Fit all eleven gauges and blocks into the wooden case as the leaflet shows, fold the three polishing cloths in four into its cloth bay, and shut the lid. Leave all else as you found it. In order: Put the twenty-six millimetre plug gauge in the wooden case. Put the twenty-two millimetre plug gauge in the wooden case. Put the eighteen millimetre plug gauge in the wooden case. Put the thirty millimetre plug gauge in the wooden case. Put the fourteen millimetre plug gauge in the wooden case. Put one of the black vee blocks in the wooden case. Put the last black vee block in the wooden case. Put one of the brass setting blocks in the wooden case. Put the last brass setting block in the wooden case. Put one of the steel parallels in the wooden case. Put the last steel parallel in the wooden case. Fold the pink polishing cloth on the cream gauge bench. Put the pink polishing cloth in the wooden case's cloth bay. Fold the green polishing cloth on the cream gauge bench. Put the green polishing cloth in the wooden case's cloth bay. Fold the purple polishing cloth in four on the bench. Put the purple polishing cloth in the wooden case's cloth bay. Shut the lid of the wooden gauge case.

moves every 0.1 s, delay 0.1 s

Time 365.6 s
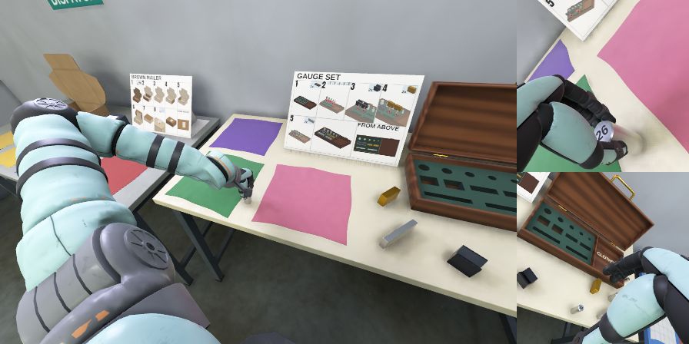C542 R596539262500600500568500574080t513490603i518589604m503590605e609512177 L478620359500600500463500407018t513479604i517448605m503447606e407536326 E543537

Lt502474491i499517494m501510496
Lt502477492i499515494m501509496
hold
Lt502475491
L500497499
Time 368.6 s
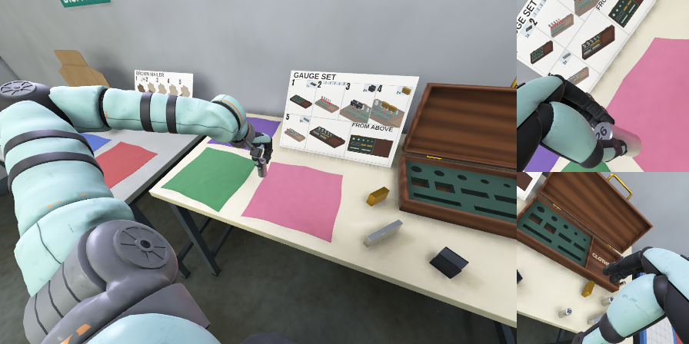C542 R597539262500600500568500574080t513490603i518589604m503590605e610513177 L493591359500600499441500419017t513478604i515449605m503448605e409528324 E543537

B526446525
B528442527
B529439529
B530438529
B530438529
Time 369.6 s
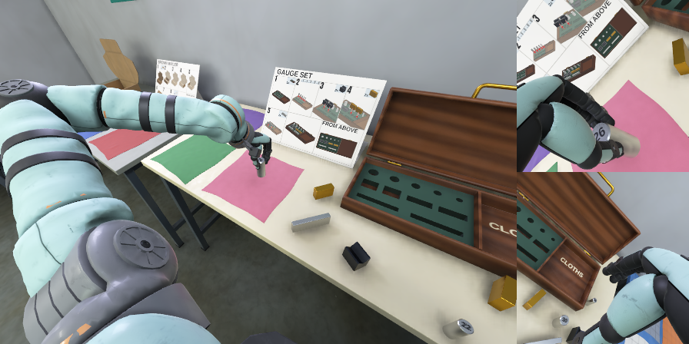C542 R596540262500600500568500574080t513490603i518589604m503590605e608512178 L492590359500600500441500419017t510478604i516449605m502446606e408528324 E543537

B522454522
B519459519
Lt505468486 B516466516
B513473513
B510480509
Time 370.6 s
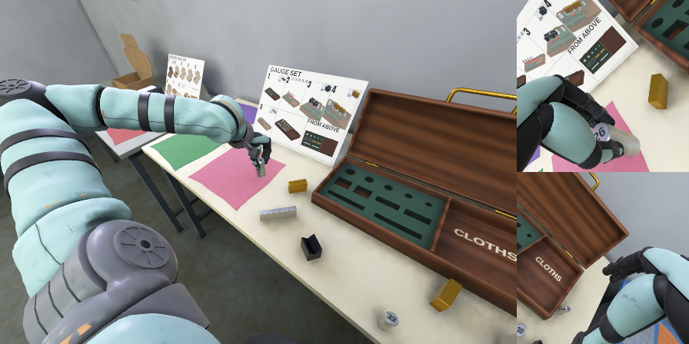C542 R596540262500600500568500574080t513490603i518589604m503590605e608512177 L492590359500600500441500419017t510478604i516449605m502446606e407527323 E543537

L501498499
hold
hold
hold
hold
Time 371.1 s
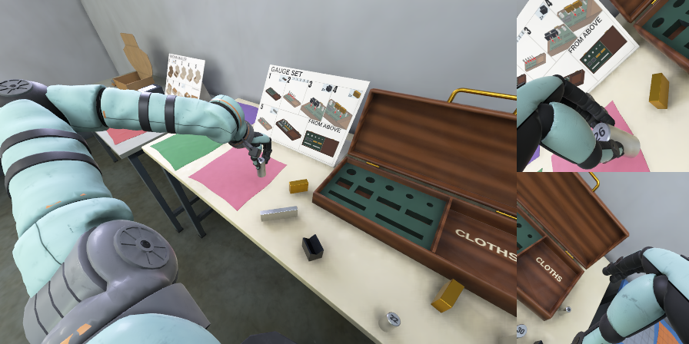C542 R596540262500600500568500574080t513490603i518589604m503590605e609512177 L493591359500600499441500419017t510478604i516449605m502446606e408528323 E543537

E498500
Lt506468486m502514493 E482502
E452506
E418511
E392515
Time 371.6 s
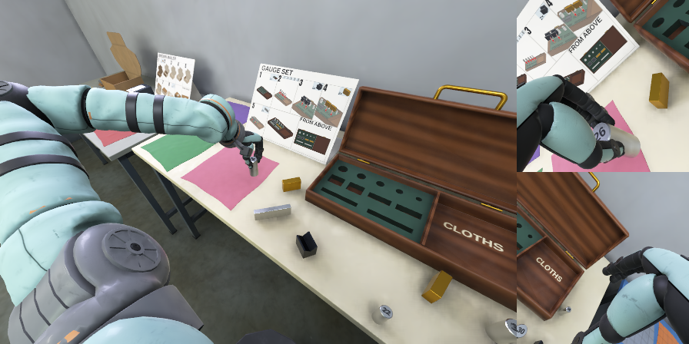C543 R594539269500600500562500578080t513490603i518589604m503590605e612512185 L483590358501600499447500415017t511478604i516449605m502447605e402527317 E539538

E380516
E386515
E409512
E443508
hold
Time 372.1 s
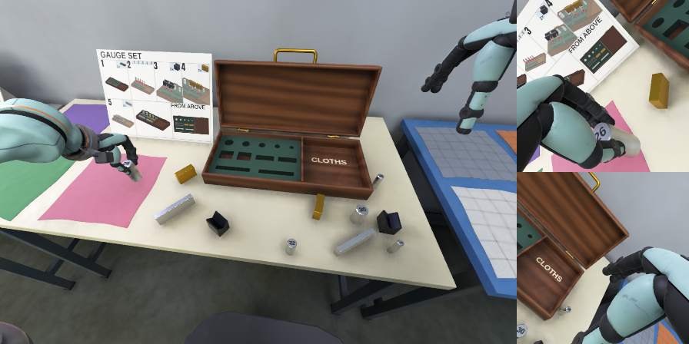C549 R556537316500600500509500600080t513490603i518589604m503590605e618510256 L415588330501600500502500400017t511478604i516449605m502447605e369525250 E506542

hold
hold
hold
hold
hold
L506498504
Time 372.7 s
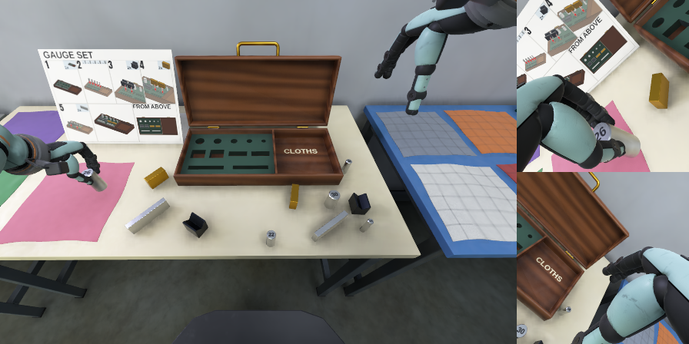C550 R548537321500600500499500600080t513490603i518589604m503590605e615510267 L406588321501600500512500401017t511478604i516449605m502447605e368525238 E500543

L512499510500501500500
L517500516500502500500
L521501521501503500500
L525501524501503500500
L527501525501503501500
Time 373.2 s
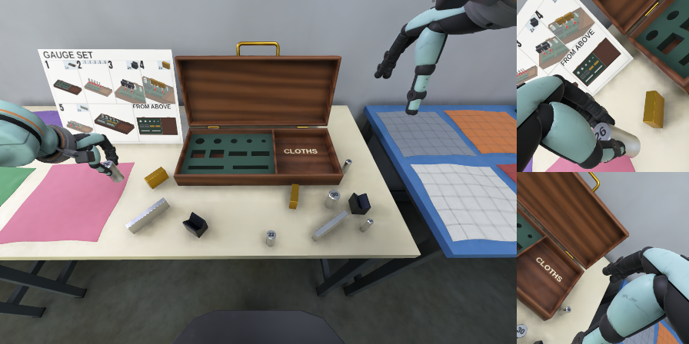C550 R548537321500600500499500600080t513490603i518589604m503590605e615510267 L414589330501600500508500400017t512478604i516449605m502447605e367537248 E500543

L528500526501503501500
L528500526501503500500
L528501525501503500500
L527501525501503500500
L527501526501503500500
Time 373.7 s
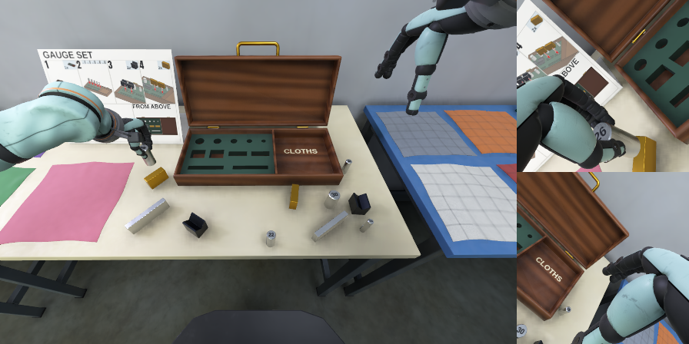C550 R548537321500600500499500600080t513490603i518589604m503590605e615510267 L429591345500600500503500400017t512478604i516449605m502447605e373553268 E500543

L527501526501503500500
L527501526501503500500
L527501526501503500500
L527501526501503500500
L526502526501503500500
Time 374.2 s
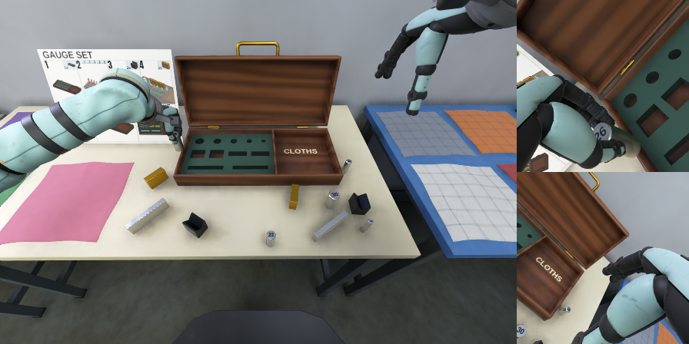C550 R548537321500600500499500600080t513490603i518589604m503590605e615510267 L444593360500600501497501400017t512478604i516449605m502447605e387560285 E500543

L526502526501502500500
L525503526501502500500
L523505527501502500500
L521508528
L518511528
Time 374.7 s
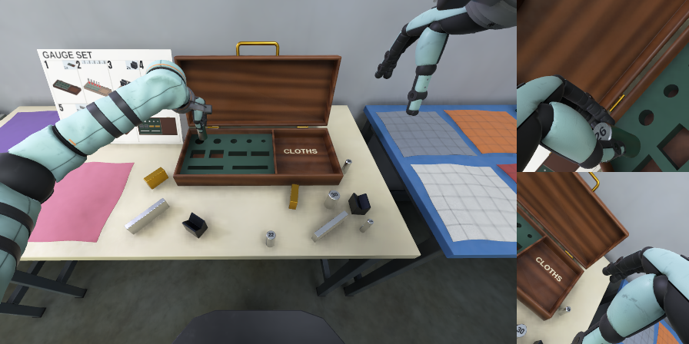C550 R548537321500600500499500600080t513490603i518589604m503590605e614510267 L458596375500600501493501400017t512478604i516449605m502447605e403563297 E500543

L515514526
L509517517
L503518507
L499515502
L499510499
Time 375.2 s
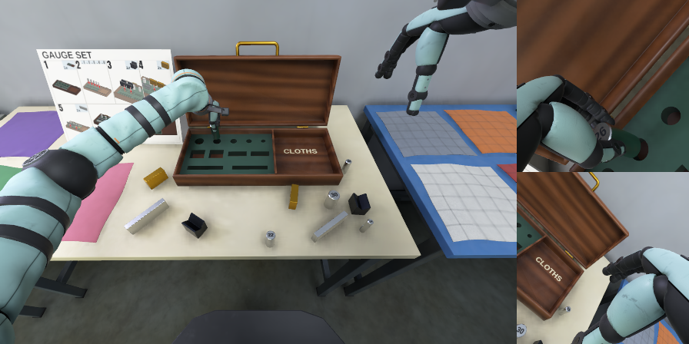C550 R548537321500600500499500600080t513490603i518589604m503590605e614510267 L463606385499600501493501400017t512478604i516449605m502447605e416566302 E500543

L499505498
hold
Lt503468486i501519491
hold
hold
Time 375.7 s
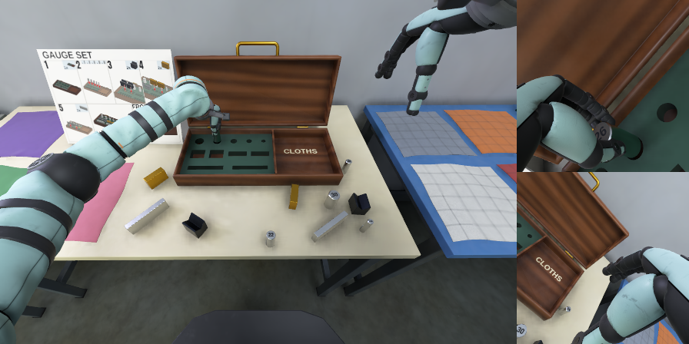C550 R548537321500600500499500600080t513490603i518589604m503590605e614510267 L463608385500600502493502400017t512478604i518450605m502447605e417568301 E500543

Li498515494
L499497498i498513495
L498497498
Li498515494m502515493
hold
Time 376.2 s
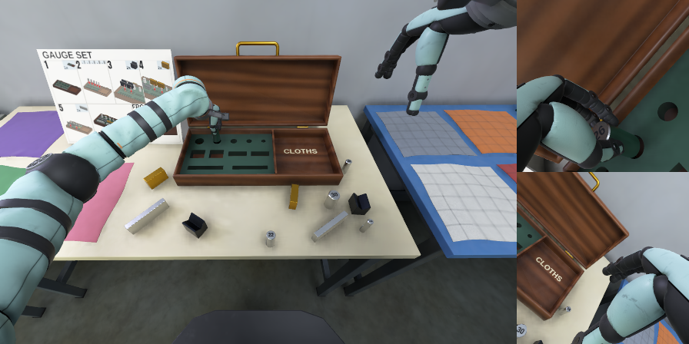C550 R548537321500600500499500600080t513490603i518589604m503590605e614510267 L463608385500600502493502400015t511476604i520452605m502445605e417568301 E500543

hold
L500498498502500500500
L501499497504500499500
hold
L500499498t507470487i499515493m501517492
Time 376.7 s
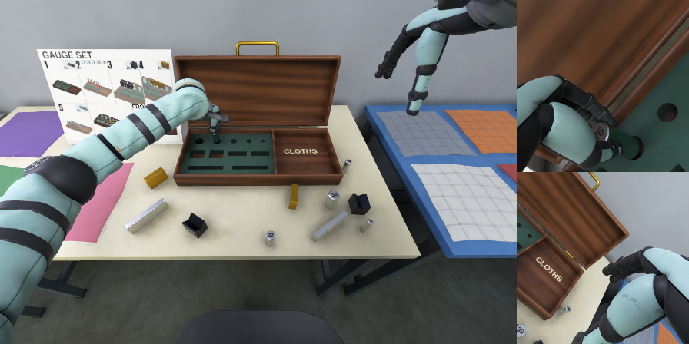C550 R548537321500600500499500600080t513490603i518589604m503590605e614510267 L463608385500600505493505400015t510476604i517452605m503445606e415569301 E500543

L500500498
L500500498
L500500499
L499501499
L499502498
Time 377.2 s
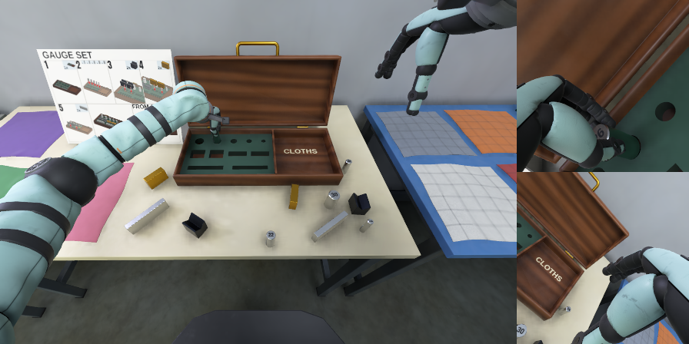C550 R548537321500600500499500600080t513490603i518589604m503590605e614510267 L463610385501600505493505400015t513477604i516452605m501447605e415569300 E500543

L499501498t501473488i501516492m503517492
L500501499t502482491m501503500
L499501498
Lt503484491
hold
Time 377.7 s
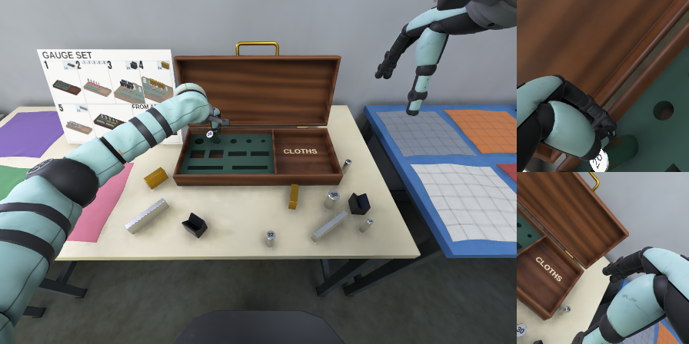C550 R548537321500600500499500600080t513490603i518589604m503590605e614510267 L463611385501600505493505400000t513461600i516455603m504458601e415570300 E500543

Lt503484491m500503499
hold
Lt502492496i501511496m500500501
L499498499t501500499i501505498m500498501
Lt500508502i501500501m500496503
Lt499510502i500498501
Lt499507502i501499501m500498502
Lt499504502
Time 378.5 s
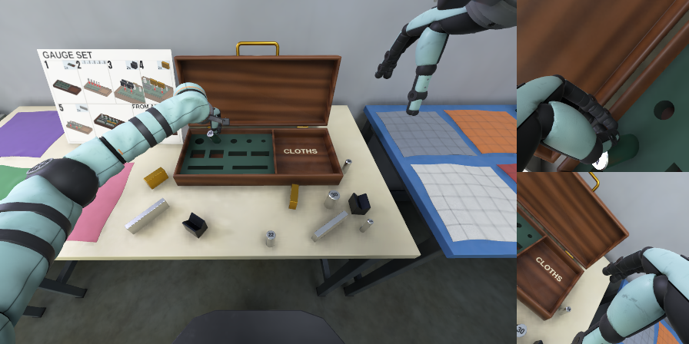C550 R548537321500600500499500600080t513490603i518589604m503590605e614510267 L464610385501600505493505400000t514467601i517455605m504454604e416570300 E500543

hold
L501498499t499506502i500493502m500493501
L503497499t499515502i500482502m500483501
L503496499t500519501i499480501m500480500
L503495499i499483499m500484500
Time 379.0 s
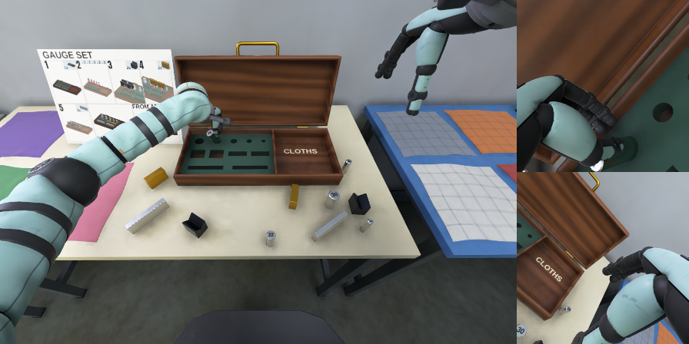C550 R548537321500600500499500600080t513490603i518589604m503590605e614510267 L464610385501600505493505400022t512478605i518444607m504444606e416570301 E500543

L502493499
L501492499
L500491499
L499491498
L499491498
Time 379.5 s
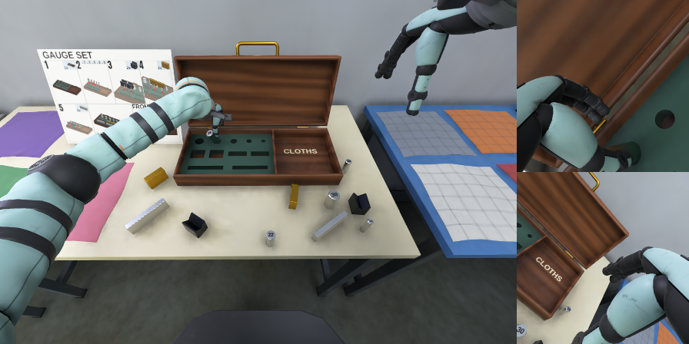C550 R548537321500600500499500600080t513490603i518589604m503590605e614510267 L465607385501600505493505400046t513490604i517431605m503432606e417568301 E500543

L499493498
L499495498
hold
hold
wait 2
L498498498501503499500
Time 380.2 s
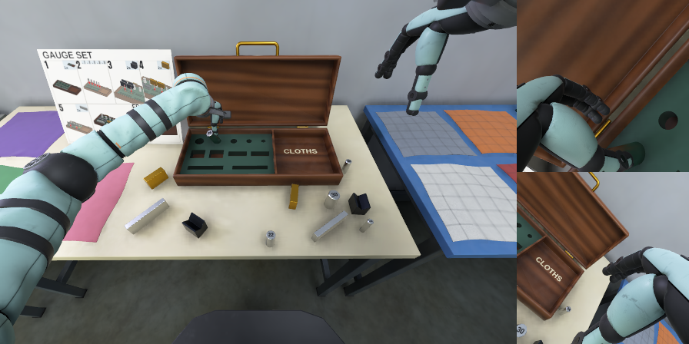C550 R548537321500600500499500600080t513490603i518589604m503590605e614510267 L465605385501600505493505400046t513490604i517431605m503432606e416567301 E500543

L496498498503506498500
L495498497504508497500
L493499496504510496500
L493499496504513495500
L492499496505514495500
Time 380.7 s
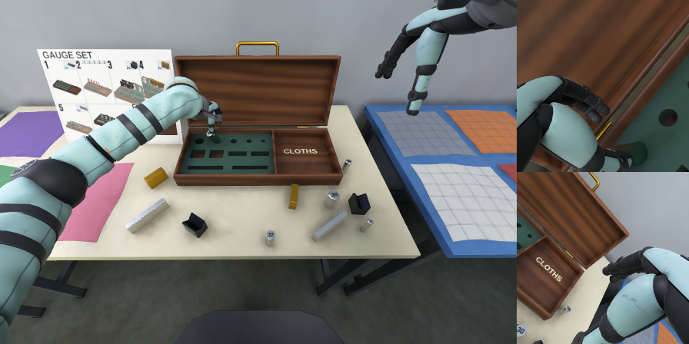C550 R548537321500600500499500600080t513490603i518589604m503590605e614510267 L463605385506599510481511402046t513490604i517431605m504432606e411569299 E500543

L492498496505514495500
L492498496505514494500
L492499496505514494500
L492499496506514495500
L492498496506514495500
